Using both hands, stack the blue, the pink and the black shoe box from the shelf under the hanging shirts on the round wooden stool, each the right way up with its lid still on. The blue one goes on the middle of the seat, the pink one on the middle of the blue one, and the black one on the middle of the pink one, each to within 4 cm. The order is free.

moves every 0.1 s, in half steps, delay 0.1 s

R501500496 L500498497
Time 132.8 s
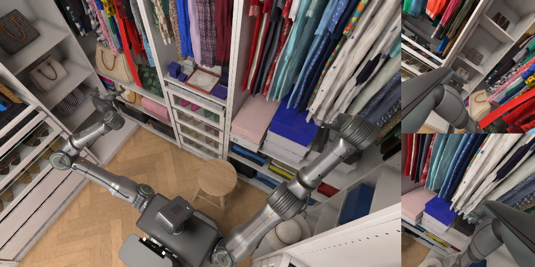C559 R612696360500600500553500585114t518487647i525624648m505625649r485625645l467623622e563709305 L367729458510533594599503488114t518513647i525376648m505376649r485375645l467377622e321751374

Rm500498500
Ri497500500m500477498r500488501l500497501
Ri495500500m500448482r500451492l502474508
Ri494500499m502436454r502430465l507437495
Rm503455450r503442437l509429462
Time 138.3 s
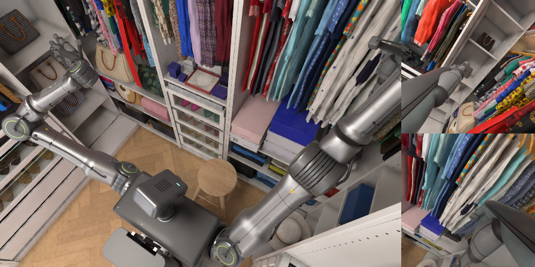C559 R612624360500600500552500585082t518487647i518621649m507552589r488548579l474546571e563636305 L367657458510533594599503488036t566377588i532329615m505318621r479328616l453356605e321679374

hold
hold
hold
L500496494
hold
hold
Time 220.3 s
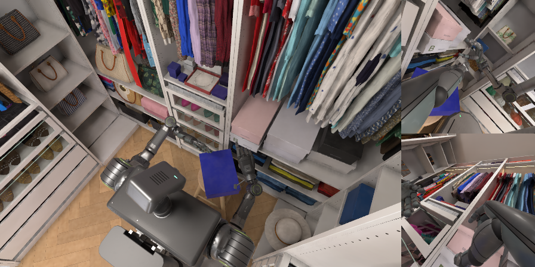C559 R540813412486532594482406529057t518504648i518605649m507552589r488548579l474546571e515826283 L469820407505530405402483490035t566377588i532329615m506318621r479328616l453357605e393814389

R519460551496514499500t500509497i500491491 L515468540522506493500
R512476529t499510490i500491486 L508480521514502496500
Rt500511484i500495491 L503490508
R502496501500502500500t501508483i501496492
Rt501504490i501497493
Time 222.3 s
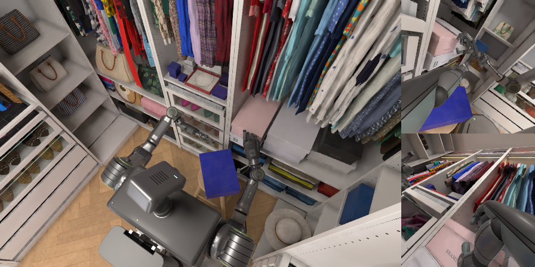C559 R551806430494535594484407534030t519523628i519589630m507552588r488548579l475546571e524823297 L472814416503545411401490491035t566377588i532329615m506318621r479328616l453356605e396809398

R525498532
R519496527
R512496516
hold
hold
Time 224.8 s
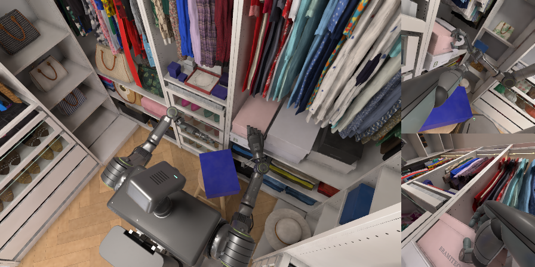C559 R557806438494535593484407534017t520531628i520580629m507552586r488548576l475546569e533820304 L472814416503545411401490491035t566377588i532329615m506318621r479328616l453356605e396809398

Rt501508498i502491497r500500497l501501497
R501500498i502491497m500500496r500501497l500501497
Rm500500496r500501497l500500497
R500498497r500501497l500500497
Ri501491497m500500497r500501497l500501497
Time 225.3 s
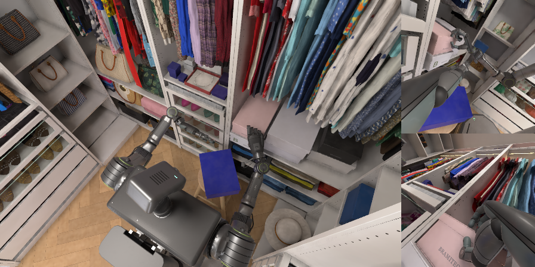C559 R557805438494535594484407534013t521534628i521578629m507552580r488549571l475548564e533820305 L472814416503545411401490491035t566377588i532329615m506318621r479328616l453356605e396809398

Rm500501497r500501497l500501498
Rt500507497l500501498
Rm500501498r499501498l500501499 Ll500501501
Rt500506497i501492497 Ll500498497
Rt500503499i500496499r500501500
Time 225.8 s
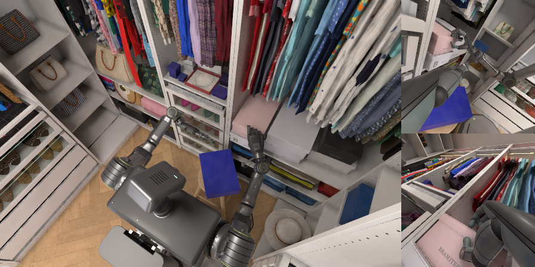C559 R557805438494535594484407534014t520534628i521578629m507553575r489550568l474549561e533820304 L472814416503545411401490491035t566377588i532329615m506318621r479328616l453357606e396809398

Rt500499500i501500500m500500501r501499501l500499501
Ri500501500
hold
Rt500498500i500501500
Rt500497500i500502500
Rt499494501i499506500m500499502r500500502l501500501
Rt499491502i498509500m500499506r499500504l501500502
Rt499492501m500499508r499499504l501498506
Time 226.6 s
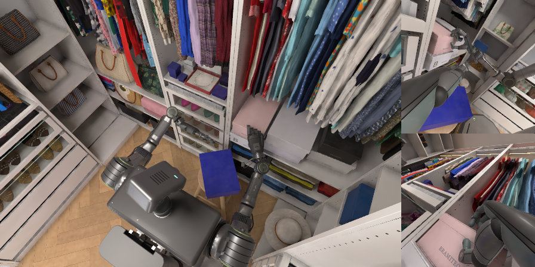C559 R557806438494535593484407534021t520529628i520583629m507552577r489549569l474548562e533820304 L472814416503545411401490491035t566377588i532329615m506318621r479328616l453357606e396809398

Rt500496499m500500507r500499507
Ri500501500m500500506l500500504
Rm500500504r500500505l500500503 Ll499497496
R493498486
R484500470t500499500m500500501
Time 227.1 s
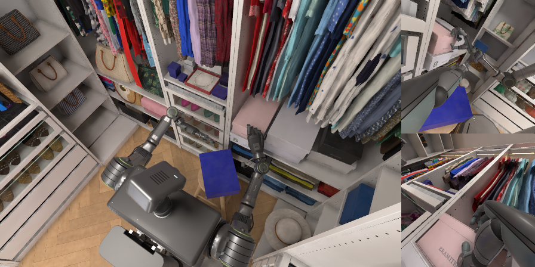C559 R557805438494535593484407534029t520523628i519588629m507552588r488548577l474547569e533820304 L472814416503545411401490491035t566377588i532329615m506318621r479328616l453357605e396809398

R471500451l501500501
R463500439
R463500439
R468500445l500500501
R479500463
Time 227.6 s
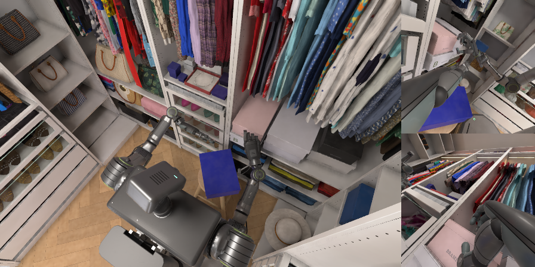C559 R550806427495535593484407534030t520523628i519588629m507552588r488548578l475547570e525823296 L472814416503545411401490491035t566377588i532329615m506318621r479328616l453357605e396809398

R490500481
hold
R500498497
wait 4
R501498496
hold
hold
hold
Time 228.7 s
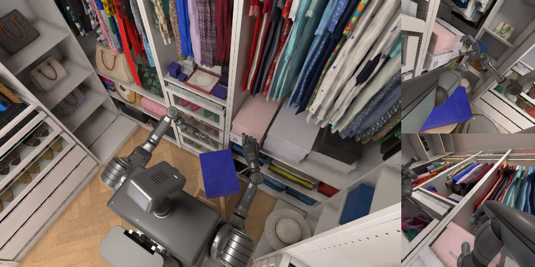C559 R548806424494535593484407534030t520523628i519588629m507552588r488548578l475547571e521825292 L472814416503545411401490491035t566377588i532329615m506318621r479328616l453357605e396809398

R509496511
R519496524500498500500
R530496542
R534498549500498500500
R533498547500498500500
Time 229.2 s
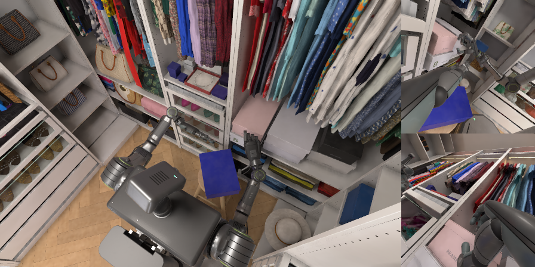C559 R553806430493535593483407533030t520523628i519588629m507552588r488548578l475547571e528823298 L472814416503545411401490491035t566377588i532329615m506318621r479328616l453357605e396809398

R528498541
R522498533
R519496527
R512498516
hold
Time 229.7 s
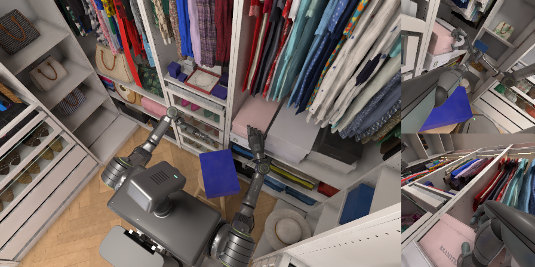C559 R557806438492535593483407533030t520523628i519588629m507552588r488548578l475547571e534820304 L472814416503545411401490491035t566377588i532329615m506318621r479328616l453357605e396809398

hold
hold
R503498503
R505498507
R505498507r500499501
hold
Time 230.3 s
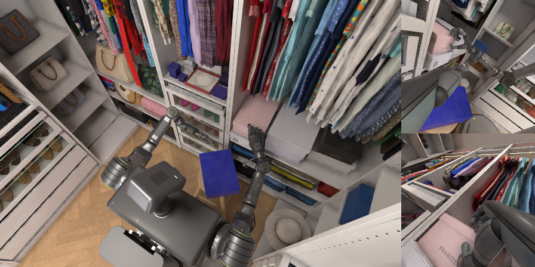C559 R558806439493535593483407534030t520523628i519588629m507552588r488548578l475547571e535819305 L472814416503545411401490491035t566377588i532329615m506318621r479328616l453357605e396809398

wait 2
Rt500502500i500498500
R500498500t500501500i500499500
R502498501t500504499i501496499m500500499r500501498l500500498
Rt500508499i501493498m500500496r500500496l501500497
Rt500510498i501491497
Rt501508498i501492498m500500496r500500497l501501497
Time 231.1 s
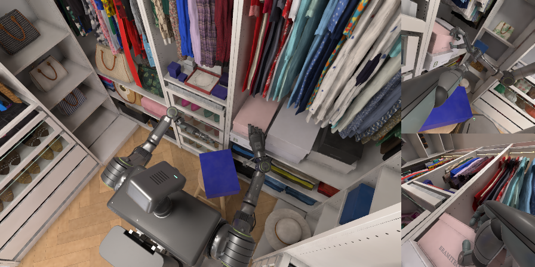C559 R558806440493535593483407534020t520529627i520582628m507552585r488548576l475547569e536819306 L472814416503545411401490491035t566377588i532329615m506318621r479328616l453357605e396809398

Rt501506499i501494499m500500496r500500497l501501497
Rt500502500i500497500m500500496r500500497l501501497
R501498498t500502500i500497500m500500496r500500497l500500497
Rt500499500i500498500m500500496r500501497l500500497
Rt500501500i500496499r500501497
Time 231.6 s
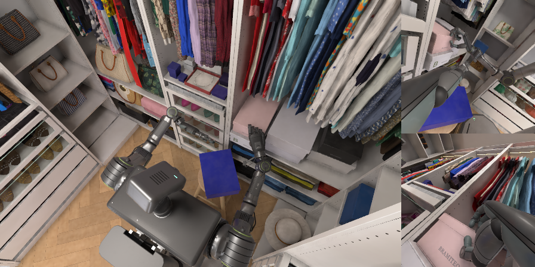C559 R558805440493535593483407533011t520536626i521578628m507552579r489548571l475548564e536819306 L472814416503545411401490491035t566377588i532329615m506318621r479328616l453357605e396809398

Rm500501497r500501497l500501497
R498498496t501506499i501492499
R497498492m500501498r499501498
R492498482t500505499i501492498r499502499l500501499
R487500473t500504499i501492497m500501499r499502499
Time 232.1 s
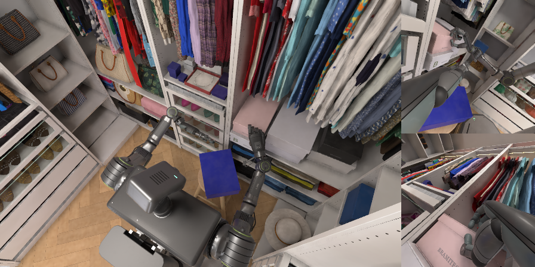C559 R558805440493535593483407533005t521541625i521575629m507553575r488549568l474549561e536819306 L472814416503545411401490491035t566377588i532329615m506318621r479328616l453356605e396809398

R482500466t500503500r500502499
R482500469t501503500i501494499
Rt500504500i500496500
R495498490t499496503i499503504m500498514r500497512l501497510
Rt499499503i499501503
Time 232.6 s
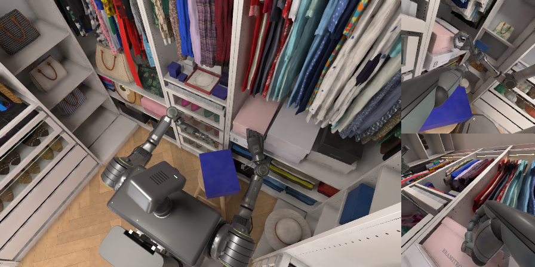C559 R555805434493535593483407534000t521546625i523566626m507554575r488551567l474549561e532821301 L472814416503545411401490491035t566377588i532329615m506318621r479328616l453356605e396809398

Rt500502503i500498503
Rt500495501i499504501
Rt500491500i499509500l500500501
Rt499487500i498513499
Rt499488501i499512500
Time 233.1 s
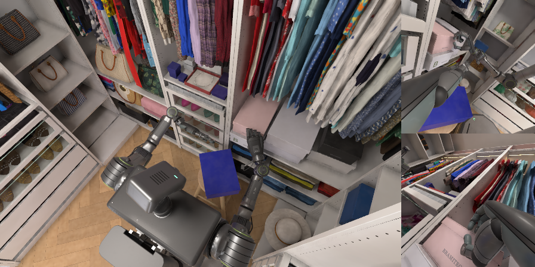C559 R555805434493535593483407534010t521536628i521576630m507552588r488548579l475546571e532821301 L472814416503545411401490491035t566377588i532329615m506318621r479328616l453356605e396809398

Rt499489501i499511500
Rt499490500i499509500
hold
hold
hold
